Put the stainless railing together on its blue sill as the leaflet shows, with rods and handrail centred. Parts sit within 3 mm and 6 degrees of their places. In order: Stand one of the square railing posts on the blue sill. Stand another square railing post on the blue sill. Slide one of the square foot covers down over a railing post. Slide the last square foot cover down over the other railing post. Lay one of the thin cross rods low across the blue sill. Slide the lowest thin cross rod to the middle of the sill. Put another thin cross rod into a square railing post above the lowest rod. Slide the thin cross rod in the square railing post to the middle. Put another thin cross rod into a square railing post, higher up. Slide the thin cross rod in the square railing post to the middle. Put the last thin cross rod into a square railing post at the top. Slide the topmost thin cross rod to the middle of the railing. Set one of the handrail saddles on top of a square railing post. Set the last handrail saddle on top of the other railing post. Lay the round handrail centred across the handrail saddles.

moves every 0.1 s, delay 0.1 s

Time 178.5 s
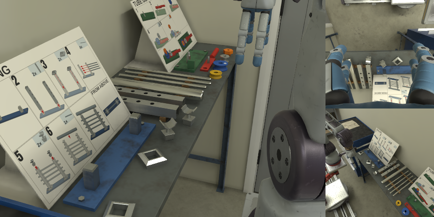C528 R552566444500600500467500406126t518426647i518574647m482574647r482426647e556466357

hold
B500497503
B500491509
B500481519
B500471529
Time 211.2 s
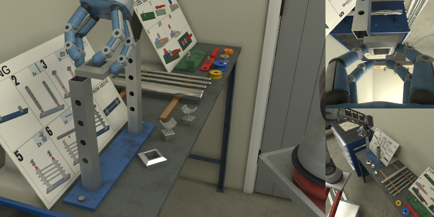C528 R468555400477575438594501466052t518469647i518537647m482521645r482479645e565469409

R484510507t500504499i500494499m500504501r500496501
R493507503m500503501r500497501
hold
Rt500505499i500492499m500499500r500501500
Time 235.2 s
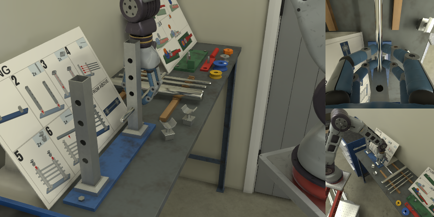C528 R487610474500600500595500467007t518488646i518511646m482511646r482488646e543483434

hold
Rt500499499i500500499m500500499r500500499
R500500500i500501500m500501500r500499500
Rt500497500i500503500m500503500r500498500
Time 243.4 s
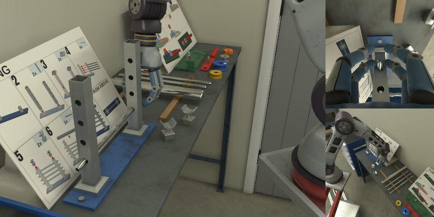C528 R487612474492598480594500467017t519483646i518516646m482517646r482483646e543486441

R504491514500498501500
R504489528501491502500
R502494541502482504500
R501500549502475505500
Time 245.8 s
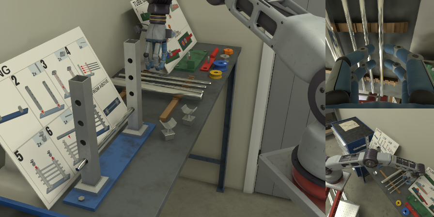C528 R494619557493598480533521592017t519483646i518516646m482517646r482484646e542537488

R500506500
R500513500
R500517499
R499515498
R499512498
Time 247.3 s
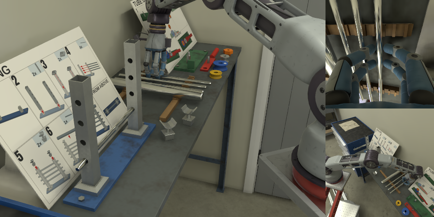C528 R494627556493598480533521592012t519486646i518514646m482514646r482486646e541540489

Rt500499500i500496500m500500499r500499500
Rt500501500i500499500m500498499r500501500
Rt500507497i500491496m500489495r500510496
Rt500515494i500483492m500481492r500520491
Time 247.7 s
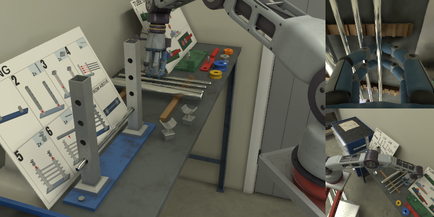C528 R494627556493598480533521592010t519487647i518512647m482512646r482486647e541540489

Rt500518491i500478488m500476488r500524487
R500498500
R500488499t500516492i500478489r500522489
R501477498501502499500
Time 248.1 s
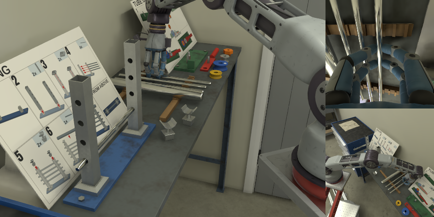C528 R494627556493598480533521592006t519489646i518511646m482511646r482489645e541540489

R503474493501511498500
R505478486501521497500
R507482481501527496500
R508484479502529496500
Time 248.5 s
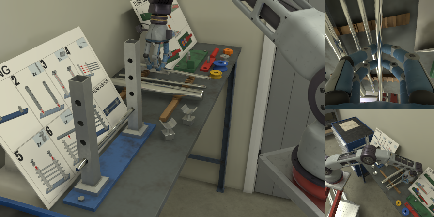C528 R496617552492598483551518584006t519489646i518511646m482511646r482489646e543529485

R508485479502530496500
R508484479502530496500
R507485479501530496500
R508486479501530496500
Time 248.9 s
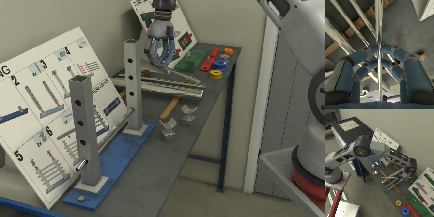C528 R499611543492599489582513556006t519489646i518511646m482511646r482489646e546513476

R508486479502530495500
R508485479502530495500
R507485479502530496500
R508485479501530496500
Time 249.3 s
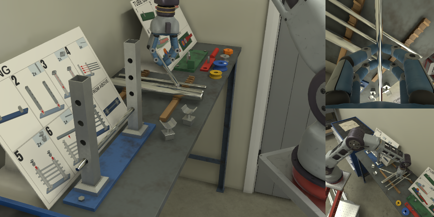C528 R502605535494600496598506516006t519489646i518511646m482511646r482489646e548501467

R507485479501530496500
R506486479501529496500
R503490478501522497500
R499493477501515497500
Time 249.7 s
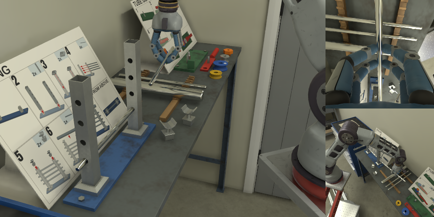C528 R505600526498600499597502475006t519489646i518511646m482511646r482489646e551493459

R496496479
R495498483
R496500489499500500500
hold
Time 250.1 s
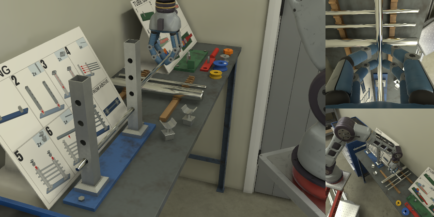C528 R503598518500600501594500467006t519489646i518511646m482511646r482489646e551489453

hold
hold
R499500497
R498500493499499501500
R497500490
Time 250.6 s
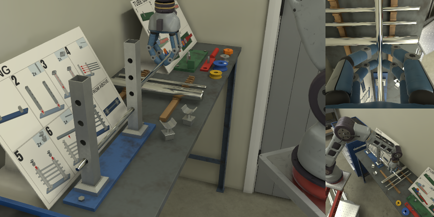C528 R503599517500600500594500466006t519489646i518511646m482511646r482489646e551488452

R496499490
R494500486
R494500482
R493500477
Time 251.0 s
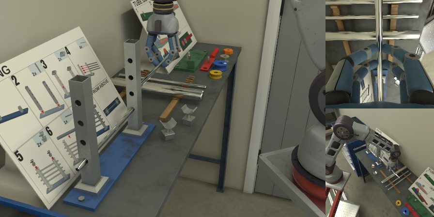C528 R501599513499600499594501467006t519489646i518511646m482511646r482489646e551487450

R491499474
R488499468
R487500463
R486500460
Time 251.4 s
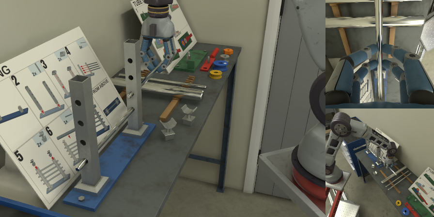C528 R497599502499600499594501467006t519489646i518511646m482511646r482489646e550484444

R486500460
R486499460
R487499460
R488500466
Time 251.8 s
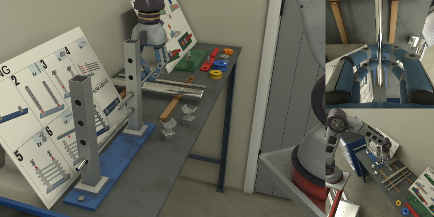C528 R491599486499600500594501467006t519489646i518511646m482511646r482489646e549481436

R490500474
R495500485
hold
hold
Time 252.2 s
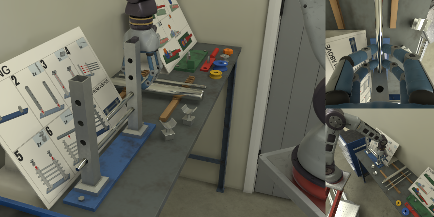C528 R487599475499600500594501467006t519489646i518511646m482511646r482489646e548479431

Ri500478488m500478489
Rt500512495i500483492m500483493r500517493
Rt500504499i500494498m500494498r500506498
Rt500499500i500501500m500501500r500500499
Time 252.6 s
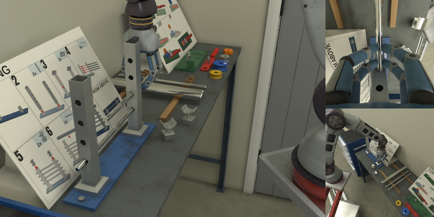C528 R487599474499600499594501467006t519489646i518511646m482511646r482489646e548479431

Rr500500499
Rt500500499r500500499
Rt500499500i500500499m500500499r500499500
Rt500498500i500502500m500502500r500497500
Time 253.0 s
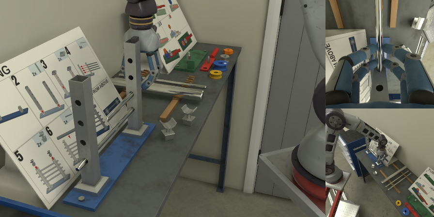C528 R487599474499600499594501467010t519487646i518513646m482513646r482487646e548479431

Rt500497500m500502500
Rt500498500i500502500m500502500r500499500
Ri500502500m500502500r500499500
R500500502t500499500m500502500
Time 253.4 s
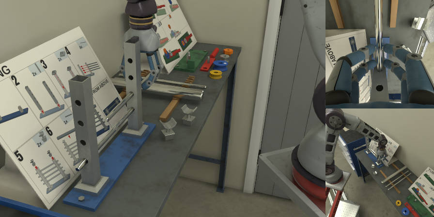C528 R487599474499600499594501467014t519484646i518515646m482514646r482485646e548479431

R503501510501501499500
R507502521i500501501r500499501
R511501532
R514501539
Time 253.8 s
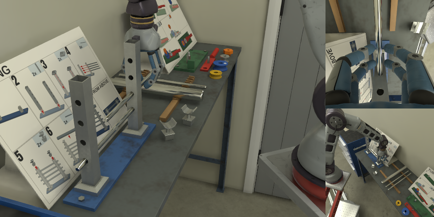C528 R489599478500600500594500467017t519484646i518516646m482516646r482484646e548480432

R514501540497500502500
R513502537494500503500
R511502532491500503500
R509502526490500503500
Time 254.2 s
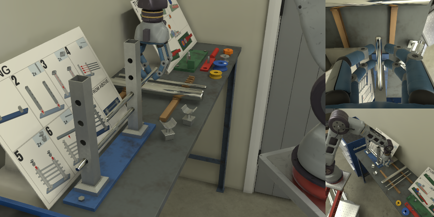C528 R494599494498600496594501466017t519484646i518517647m482516646r482483647e549483441

R507502521490500503500
R505502517492500503500
R503502510495500502500
hold
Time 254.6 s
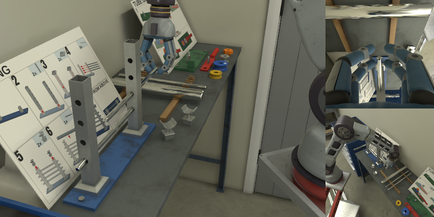C528 R497600503493598482594500466017t519484646i518517647m482516646r482483647e550488451

R500500500
hold
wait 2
Rt500503500i500496500m500497500r500504500
Rt500504501i500494500m500496501r500505500
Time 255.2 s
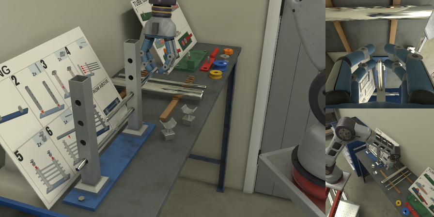C528 R498600504493598481594500466017t519484646i518517647m482516646r482483647e550489453

Rr500505500
Rt500505500i500494500m500495500r500505500
Rt500506500i500494500m500494500r500506500
Rt500506499i500494499m500499499r500501499
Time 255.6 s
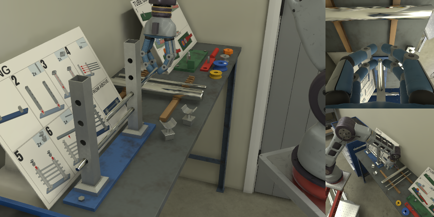C528 R498600504493598481594500466005t519489647i518510647m482513647r482488647e550489453

Rt500505500i500495500m500499499r500500499
Rt500502499i500496498m500492497r500508497
R499500496t500507496i500489494m500484494r500516494
R497500490t500502498i500495497m500491497r500509497
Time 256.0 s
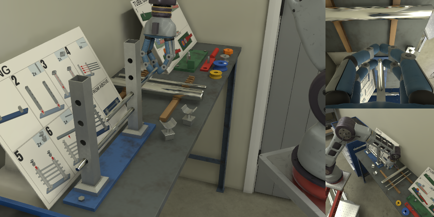C528 R498600504493598481594500466000t519493647i518506647m482512647r482488647e550489453

R494500483
R492500478
R492500476
R493500477
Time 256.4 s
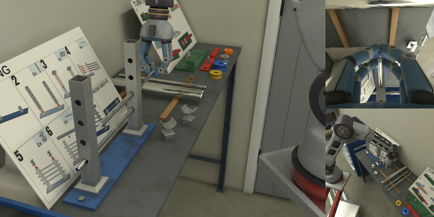C528 R495600496493598481594500466000t519493646i518506646m482512647r482489647e549487449

R495500483
R497500491
R499501497t500502499i500497498
hold
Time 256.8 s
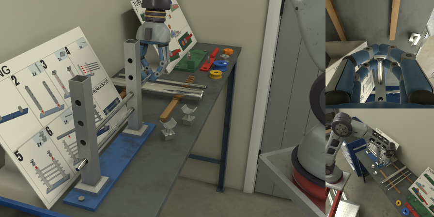C528 R493600490493598481594501466000t519493646i518506646m482512647r482489647e549485445

Ri500497499
R500500500i500497499
hold
R499500498
R498500495
R497500491
R496500489
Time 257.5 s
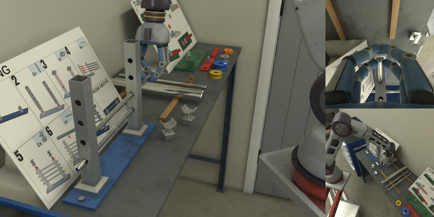C528 R493600489493598480594500466000t519493646i518506646m482512647r482489647e549485445

R495500486
R494500483
R494500481
R493500481
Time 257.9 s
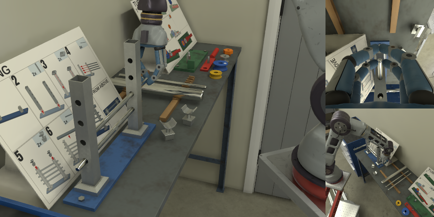C528 R490600483493598481594500466000t519493646i518506646m482512647r482489647e548484442

R493500481
R493500481
R494500485
R497500492
